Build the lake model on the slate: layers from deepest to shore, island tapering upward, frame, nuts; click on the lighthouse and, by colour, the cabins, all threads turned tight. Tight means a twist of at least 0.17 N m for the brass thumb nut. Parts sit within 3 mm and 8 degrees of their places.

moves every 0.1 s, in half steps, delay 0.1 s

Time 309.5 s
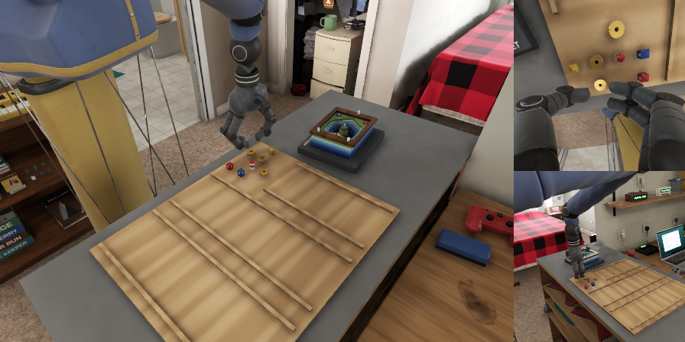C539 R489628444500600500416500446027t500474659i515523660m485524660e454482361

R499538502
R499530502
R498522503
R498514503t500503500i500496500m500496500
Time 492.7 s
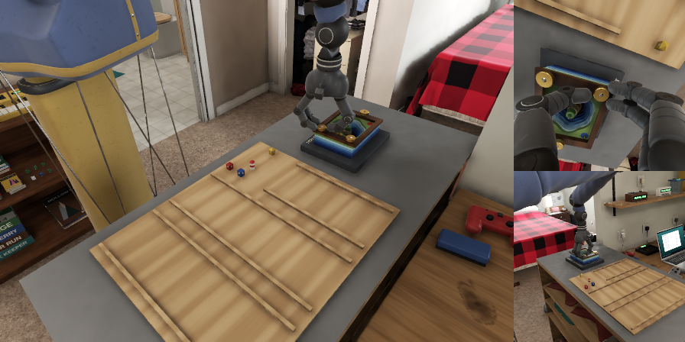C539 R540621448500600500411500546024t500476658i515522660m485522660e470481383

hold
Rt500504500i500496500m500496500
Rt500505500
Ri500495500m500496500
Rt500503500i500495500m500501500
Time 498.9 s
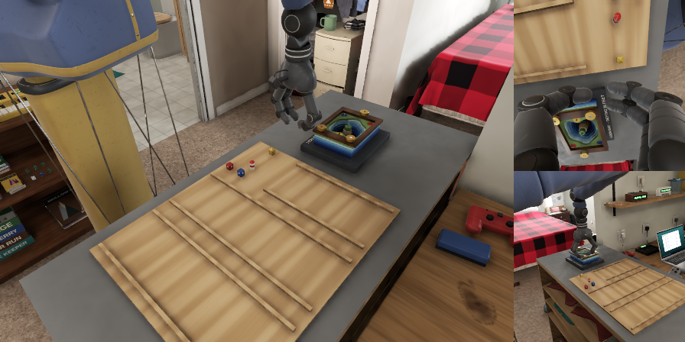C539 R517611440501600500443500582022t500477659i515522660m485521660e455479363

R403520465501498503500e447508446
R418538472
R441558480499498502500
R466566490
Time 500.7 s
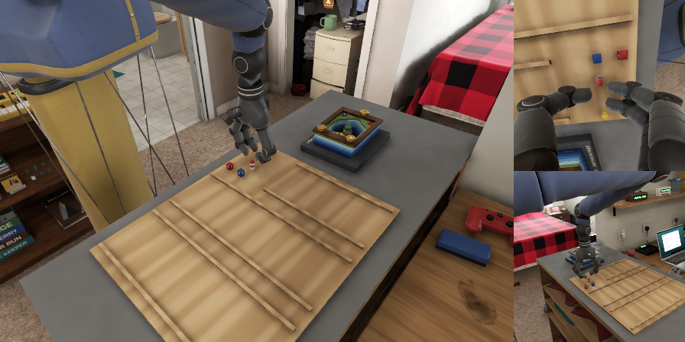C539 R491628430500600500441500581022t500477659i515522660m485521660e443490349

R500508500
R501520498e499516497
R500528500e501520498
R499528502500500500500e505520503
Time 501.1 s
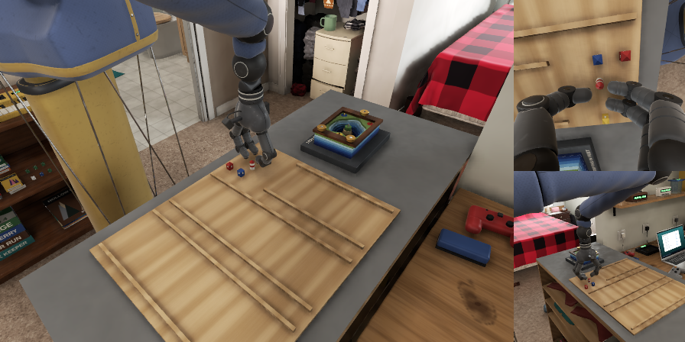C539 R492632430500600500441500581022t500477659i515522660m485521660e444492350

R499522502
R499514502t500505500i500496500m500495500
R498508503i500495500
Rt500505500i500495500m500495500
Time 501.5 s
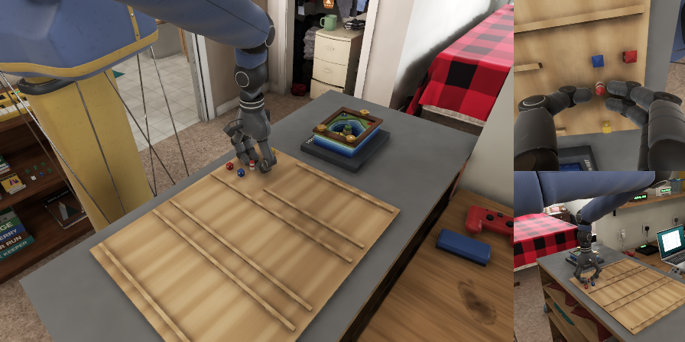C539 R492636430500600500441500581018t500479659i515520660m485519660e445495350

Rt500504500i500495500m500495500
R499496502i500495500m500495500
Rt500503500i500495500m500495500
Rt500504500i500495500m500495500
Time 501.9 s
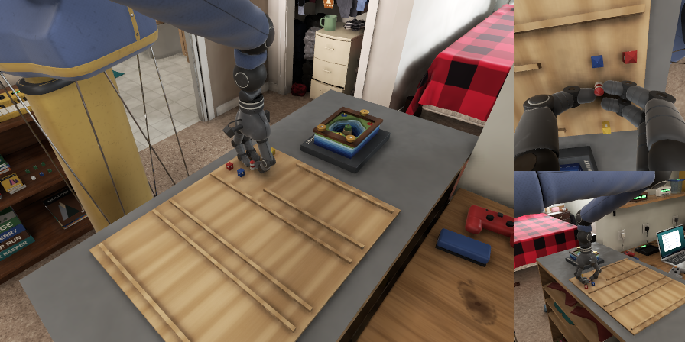C539 R492637430500600500441500581007t500484659i515514661m485513660e445495350

Rt500499499i500500499m500495499
Rt500501498i500498498m500499499
Rt500504497i500495497m500499498
Rt500507496i500494497m500497497
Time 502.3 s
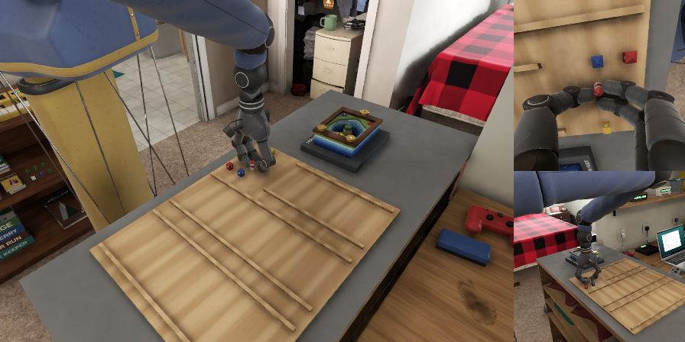C539 R492636430500600500441500581005t500484658i515513660m485509660e445495350

Ri500494497
Rt500507496i500492497m500497499
hold
hold
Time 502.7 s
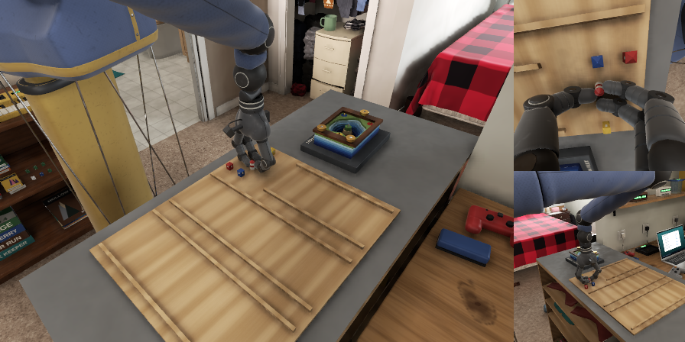C539 R492636430500600500441500581002t500485658i515513660m485506657e445495350

Rt500507496i500491496m500499500
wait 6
R499496502
R499486502
R501472503
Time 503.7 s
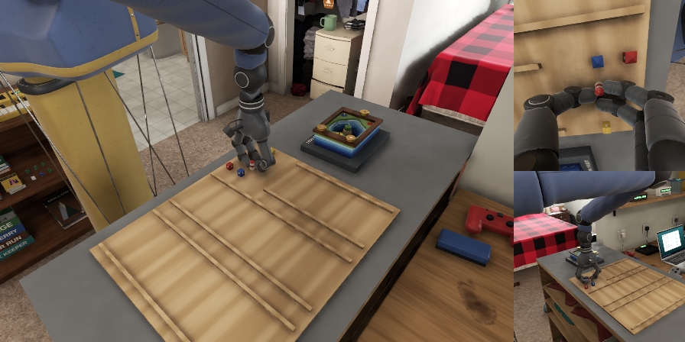C539 R492636429500600500441500581001t500485659i515513661m485505657e445495350

R504446505
R511426509500498500500
R532416516500496500500e506442513
R556424527499494502500
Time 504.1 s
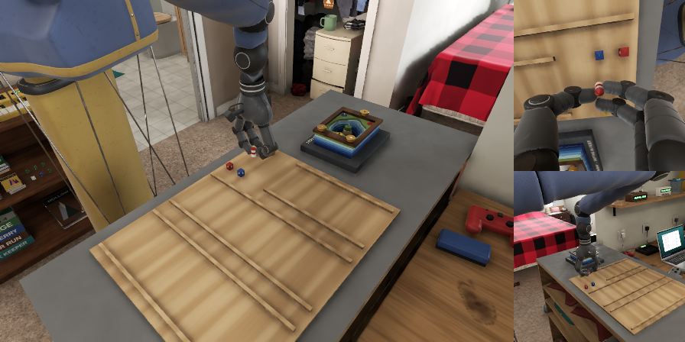C539 R494624430500600500440500580001t500485659i515513661m485505657e443488349

R583446538499492502500
R603472544500490500500
R611490546500490500500
R614496549500490500500e567504577
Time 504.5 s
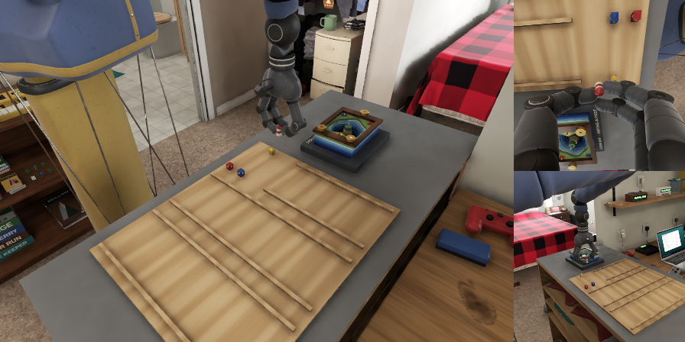C539 R513614438500600500435500576001t500485659i515513661m485505657e452480359

R611498549498488499500e567504584
R611496549499488497500e561506583
R611496549499490497500
R611498546499490497500
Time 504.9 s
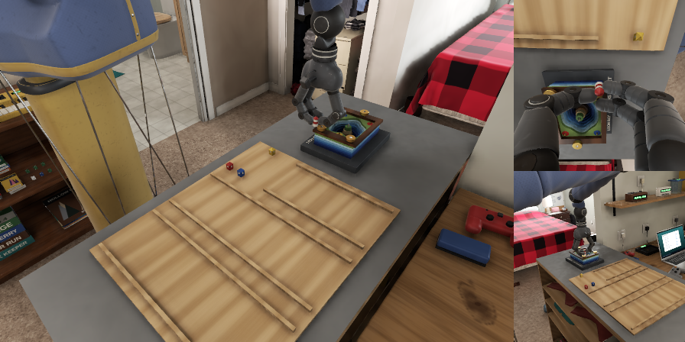C539 R539614448499600500429499570001t500485659i515513661m485505657e467481378

R603504544499490497500
R587510538499490497500
R556516525
R526520512
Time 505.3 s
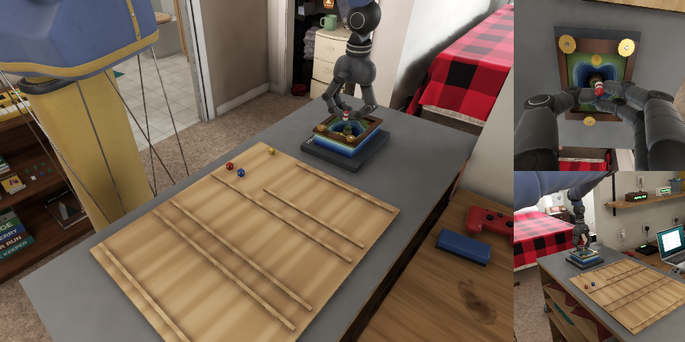C539 R560616457498600501424498565001t500485659i515513661m485505657e478485397

R508512503
R500502500499498497500
R497498501
hold
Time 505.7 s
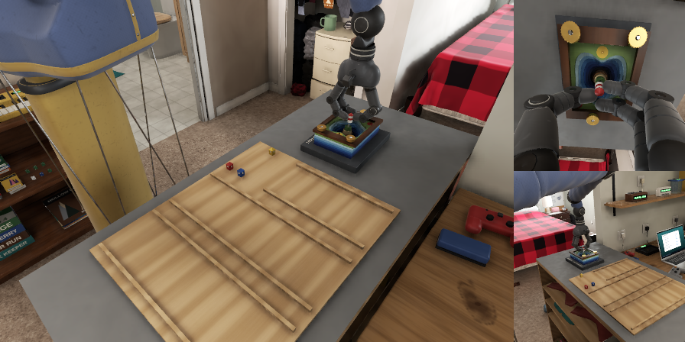C539 R562618457500600500423500564001t500485659i515513661m485505657e480487400

hold
hold
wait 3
R498500503
R497506505
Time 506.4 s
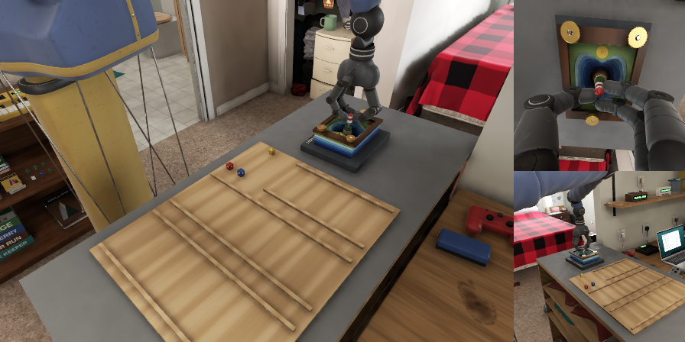C539 R562618457500600500423500564001t500485659i515513661m485505657e480487400

R497508505
R498506503
R499504502
R499504502
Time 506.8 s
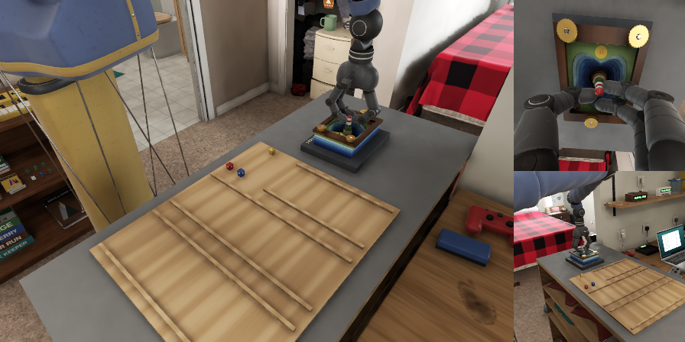C539 R561620458500600500423500564001t500485659i515513661m485505657e480488400

R498504503
R498502503
R499500502t500506497
Rt500504498i500493496m500502501
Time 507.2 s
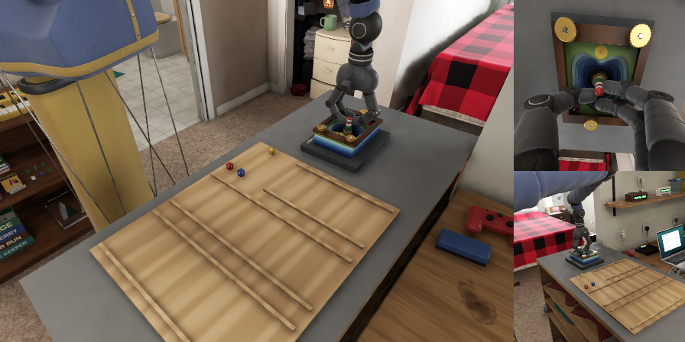C539 R561621458500600500423500564001t500485659i515513661m485505657e480489400

Rt500503499i500493497
hold
Rm500501501
Rt500502499i500496498
Rt500501500i500499500m500499500
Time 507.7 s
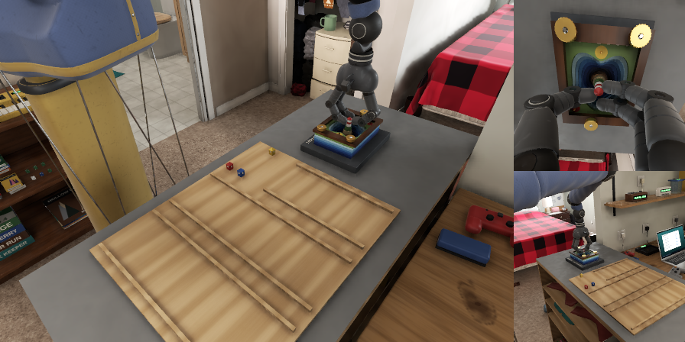C539 R561621458500600500423500564003t500485659i515513661m485506658e480489400

Rt500499500i500501500m500501500
Rt500497500i500503500m500503500
Rt500496499i500504499m500504499
Rt500494499i500506499m500509500
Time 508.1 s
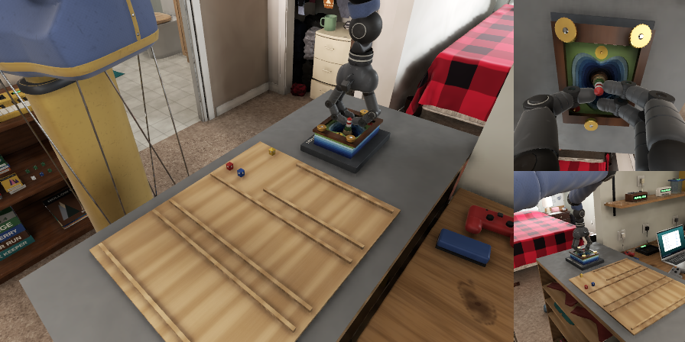C539 R561621458500600500423500564006t500483660i515515661m485508658e480489400

Rm500510501
Rt500498500m500509502
hold
hold
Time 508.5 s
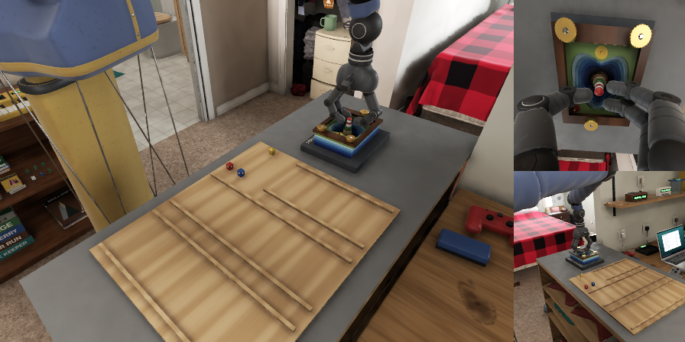C539 R561621458500600500423500564019t500478659i515520660m485518659e480489400

hold
hold
R498492503
R498480503
R499468502
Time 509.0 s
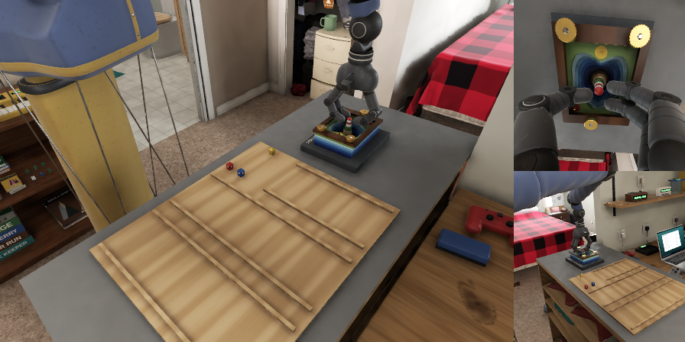C539 R561620458500600500423500564019t500478659i515520660m485519660e480489400

R499464502e499480504
R498470503e502484508
R499482504e503494509
hold
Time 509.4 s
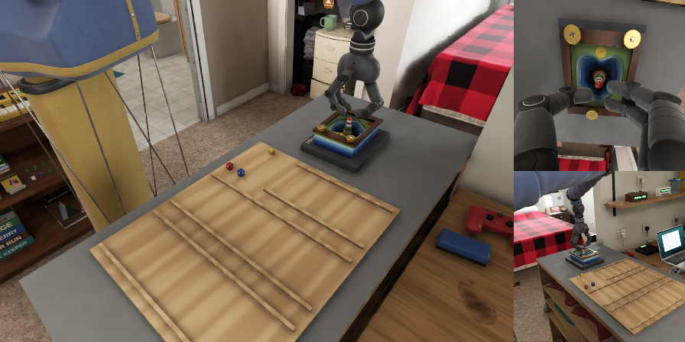C539 R561614458500600500423500564019t500478659i515520660m485519660e479484400

hold
R484498506
R472498510
R472502510
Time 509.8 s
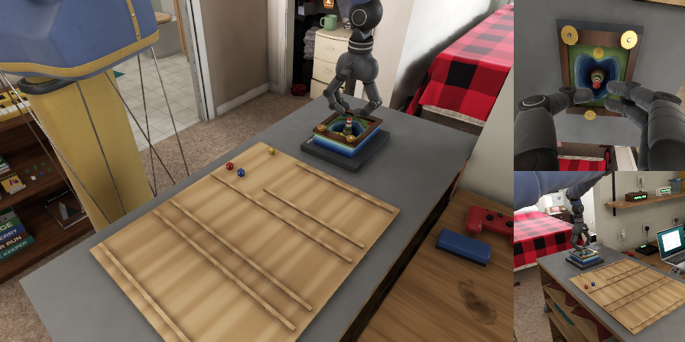C539 R559614459500600500423500564019t500478659i515520660m485519660e478483398

R478508507
R489510505
R498508503
R502506501
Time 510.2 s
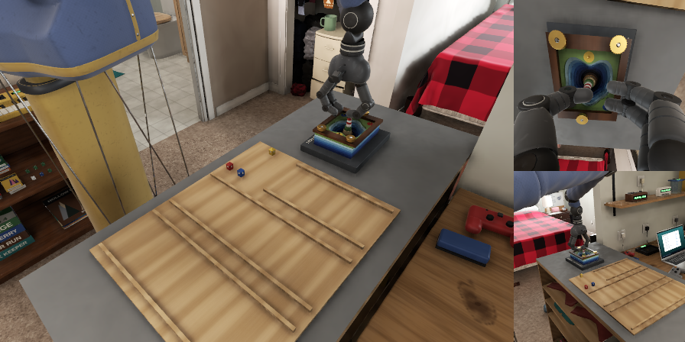C539 R556616459500600500423500564019t500479658i515520660m485519660e478484397

R500508500
R500510500
R499512502
R499514502t500498503
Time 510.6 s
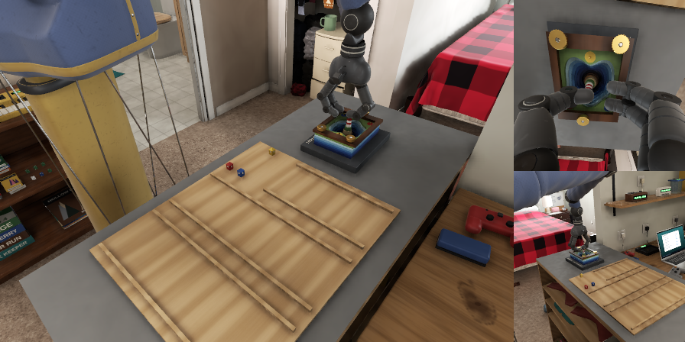C539 R556617459500600500423500564017t500480656i515520660m485519660e478485397

R499514502t500497504
R498514503t500496505
Rt500495506
Rt500494507
hold
R496512502t500493508
R496500502t500492508
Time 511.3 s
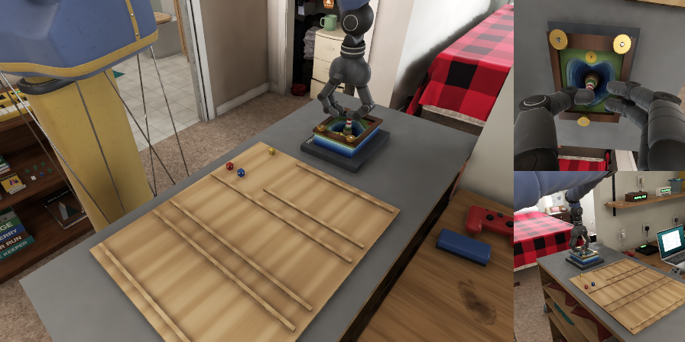C539 R557617459501600500424501564016t500481655i515520660m485519660e478486397

R494488501501504503500
R484474495501514503500t500492507
R468466484502526501500
R445472474502540501500t500502498e471494443
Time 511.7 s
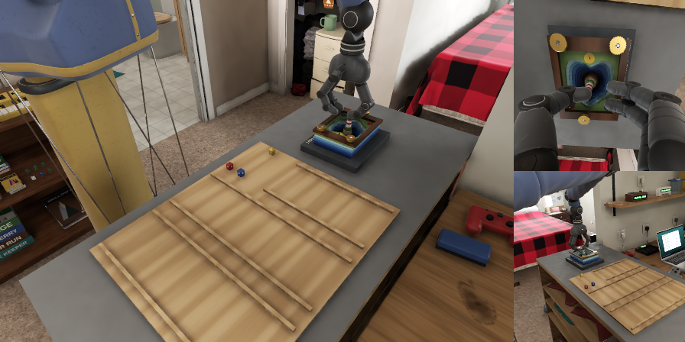C539 R555614458500600500427500568023t500474663i515520660m485519660e477484396

R428488464500554500500t500505495e464506431
R424496462500560500500t500505495e462520430
R423500461501564503500e457522427
R424500462501564503500
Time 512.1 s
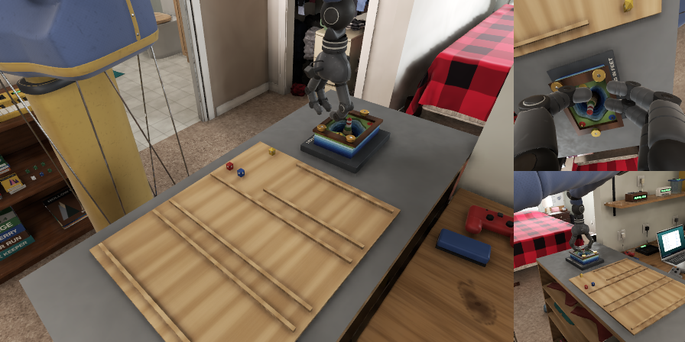C539 R541611450501600500457501590020t500477660i515520660m485519660e469484380

R424498460501564503500
R423498461501564503500e455500442
R424498462499562502500e456480450
R423498464500562500500e451490447
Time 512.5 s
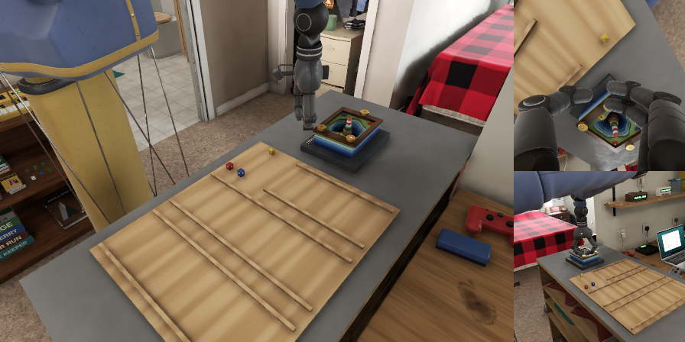C539 R524611441500600500505500600020t500478659i515520660m485519660e458486365

R423498461502562501500e444508439
R422498458501562503500e445520442
R422498458501564503500e440516442
R424500462501564503500
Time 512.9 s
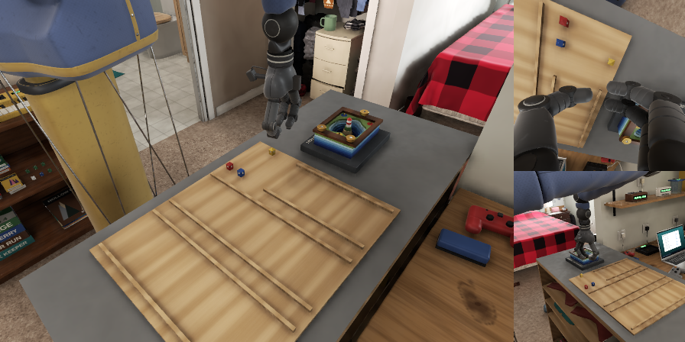C539 R507611432501600500550500586020t500478659i515520660m485519660e446486352

R424502462501562503500
R429516463499560502500
R434534466500556500500e445532457
R449558476500540500500e462542470
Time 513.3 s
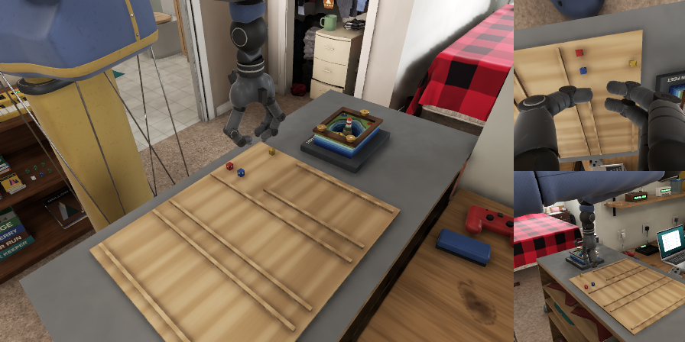C539 R491613423500600500585500553020t500478659i515520660m485519660e433490341

R468568486499526502500e480550482
R484558495499512502500e493544493
R496536499500504500500e497526498
R499516502e497512498
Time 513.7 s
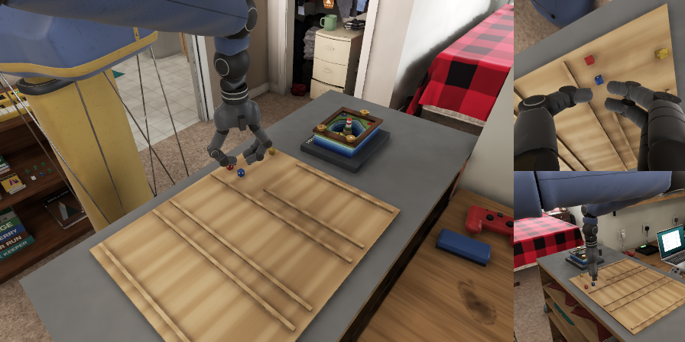C539 R483626419500600500594500533020t500478659i515520660m485519660e428499337

R498502503e495510497
Re495504497
hold
hold
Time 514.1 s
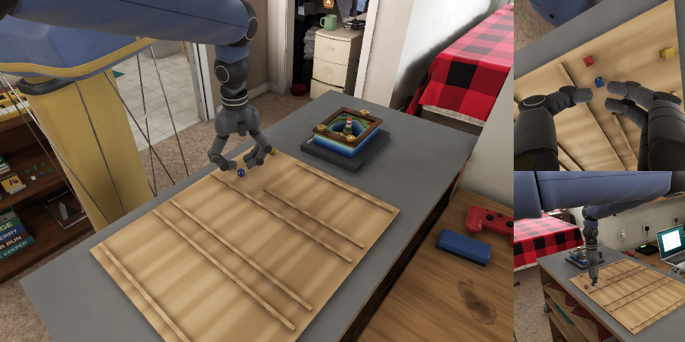C539 R483628419500600500594500533020t500478659i515520660m485519660e428500337

R498508503
R498518503500498500500
R498522503
R498522503
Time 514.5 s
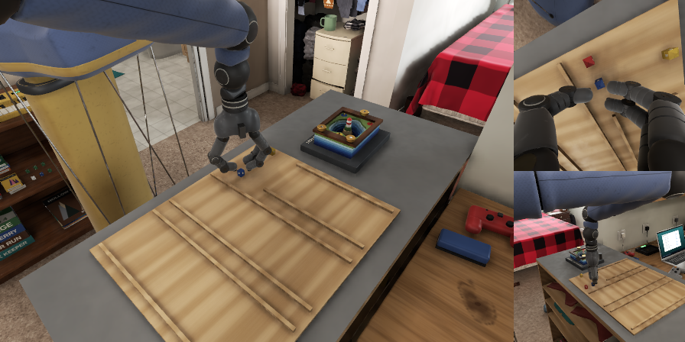C539 R483631419500600500594500533020t500478659i515520660m485519660e428502337

R499518502
R499512502t500504500i500496500m500496501
R498506503i500495500
Rt500504500i500495500m500495500
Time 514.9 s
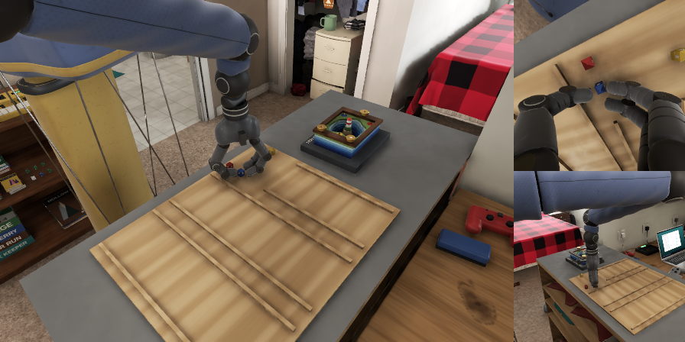C539 R482635419500600500594500534016t500480659i515519660m485518660e429505337

Rt500504500i500495500m500494500
R501498503t500504500i500495500m500495500
Rt500499500i500499500m500495500
Rm500494499
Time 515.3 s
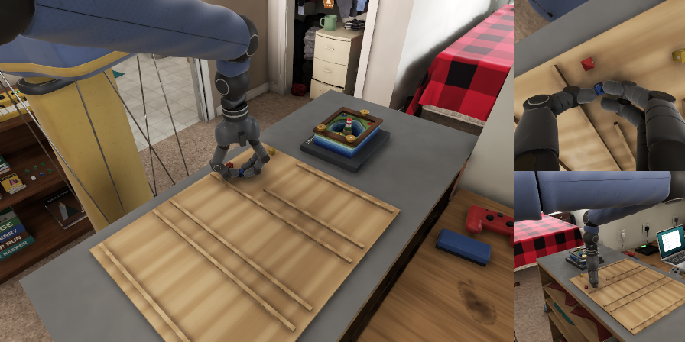C539 R483635419500600500594500534007t500484659i515514661m485512660e429505337

Rt500502498i500497498m500499499
Rt500506497i500495498m500498498
Rt500508496i500494497m500498497
Rm500498498
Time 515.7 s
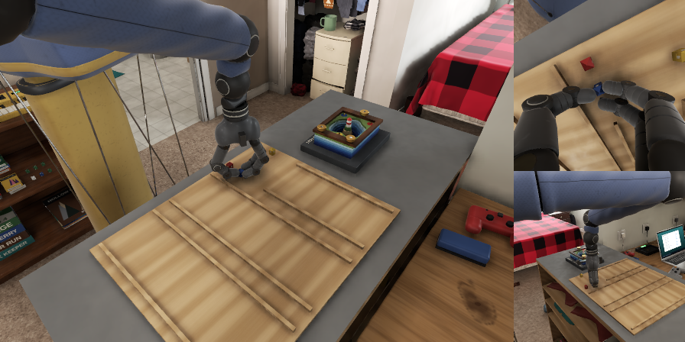C539 R483636419500600500594500534006t500483658i515514660m485508659e429506337

Ri500493497m500498499
Ri500492497
hold
Rm500499500
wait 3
R499496502
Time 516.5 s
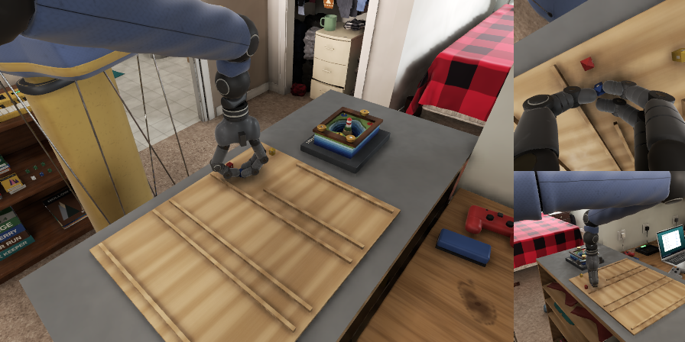C539 R483635419500600500594500534003t500484659i515514661m485505657e429505337

R499486502
R498472503
R499448504
R504426508500496500500t500507497i500491496e499450502
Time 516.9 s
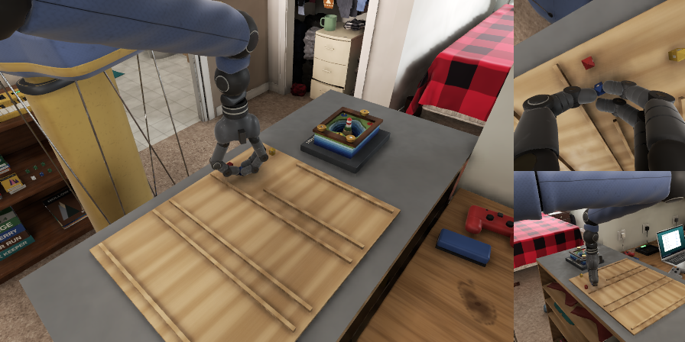C539 R482632419500600500594500534003t500484659i515514661m485505657e428502337

R520412518499488502500
R536414529499478502500
R562436543500464500500
R581460558500450500500e571470559
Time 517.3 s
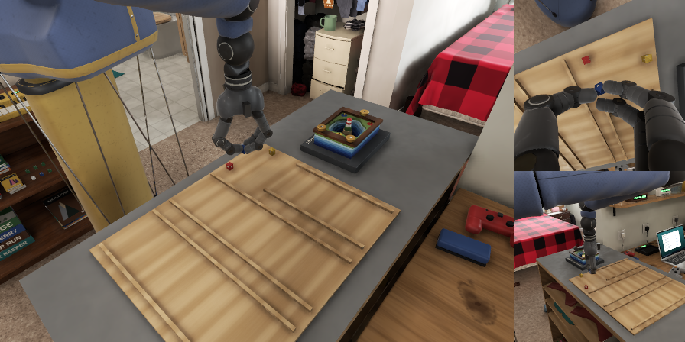C539 R487616422500600500591500542003t500485659i515515661m485505657e431492339

R594480569499444502500e584480569
R597494571498442499500e582486575
R599498572499438497500
R598496569499438497500
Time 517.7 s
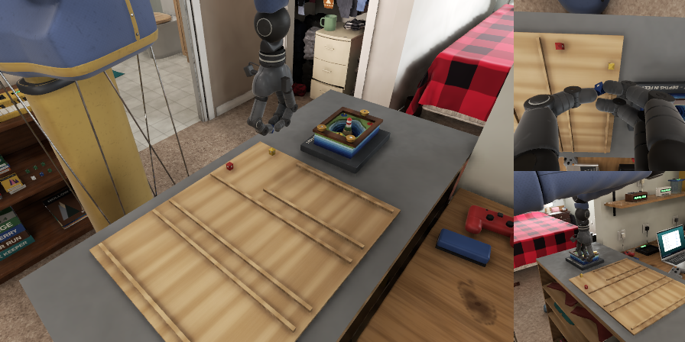C539 R510611438499600500561500579003t500485659i515515661m485505657e453486359

R600496570501440498500
R599498572501440498500e570490594
R599498572499440497500
R599496572499438497500
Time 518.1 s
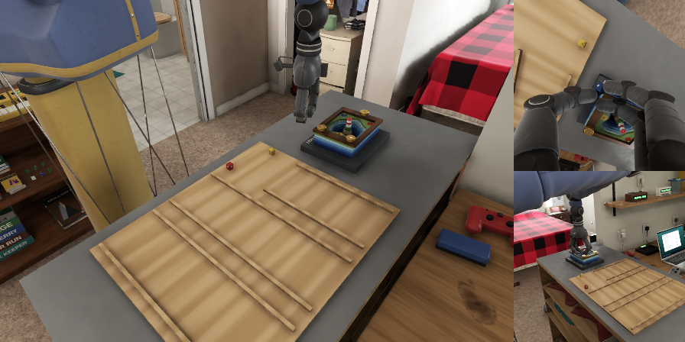C539 R532611453499600501519500598003t500485659i515515661m485505657e469483380

R598498569499438497500
R598498569499440497500e554492612
R585506560499448497500e545496603
R568514549499458497500
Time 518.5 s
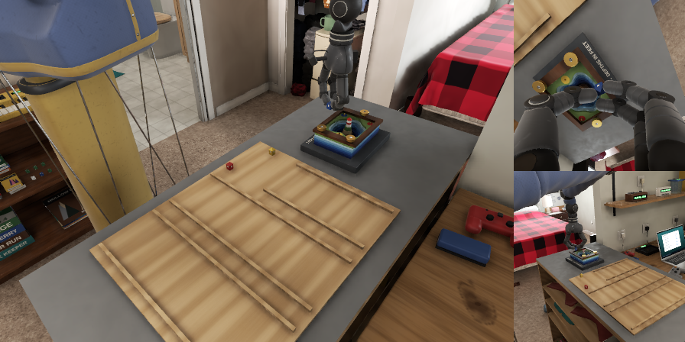C539 R554611468498600500473499596003t500485659i515515661m485505657e481482404

R541520529499474497500
R517522514499488497500
R503514502
hold
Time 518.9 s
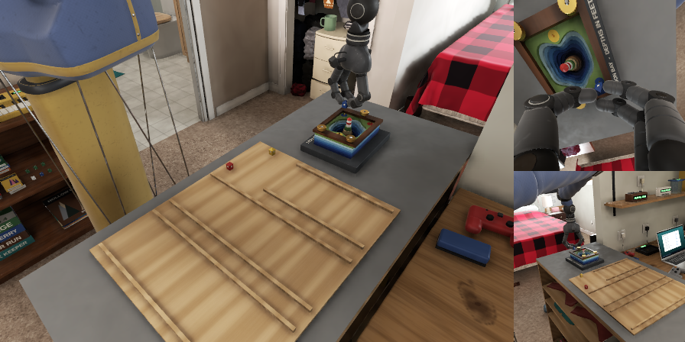C539 R562615473499600500457500590003t500485659i515515661m485505657e484484412

hold
R498498503i500490494m500499500
hold
R498504503
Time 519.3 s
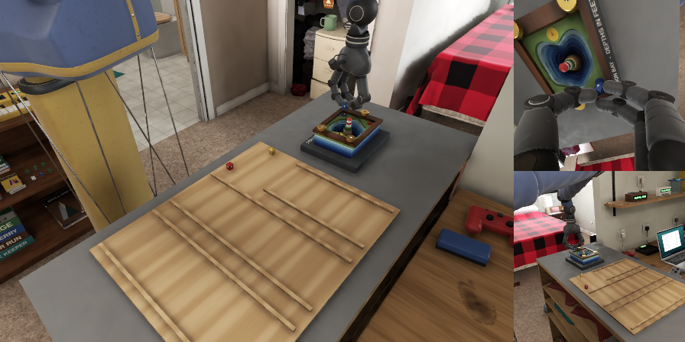C539 R562616473500600500457500590003t500485659i515515661m485505657e484484411

R499508502
R499510502
R499508502
R499506502
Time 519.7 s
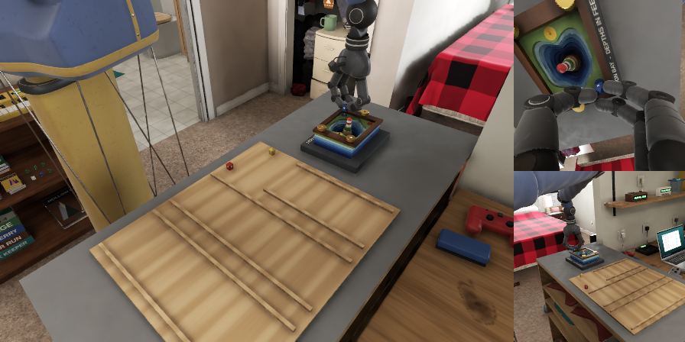C539 R562618473499600500457500590002t500485659i515515661m485504657e484486411

R499504502
R499504502
R499504502
R498504503
